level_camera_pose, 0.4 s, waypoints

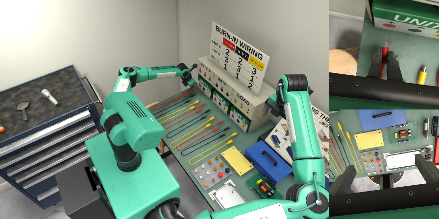R 394 788 601, 0 100 0, 50 0 -86, 110. L 116 1155 1223, 35 92 20, 51 0 -86, 11. Base. Camera 2004, -5 75 66, 100 7 0
R599697400500600500550500414110 L529789556535592520551500414011 B500500500

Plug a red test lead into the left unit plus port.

L531789557535592520551500414006
